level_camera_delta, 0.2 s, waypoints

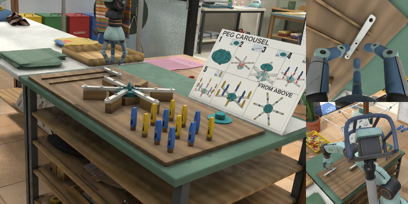R -142 385 1636, 1 100 0, 77 0 64, 36, tips 0 -26 147, 23 13 147, -23 13 147. Base. Camera 1302, 3 32 95, 100 -8 0

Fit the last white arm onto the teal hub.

R497513505501500500499t500501501i500500500m500500500 B499500500
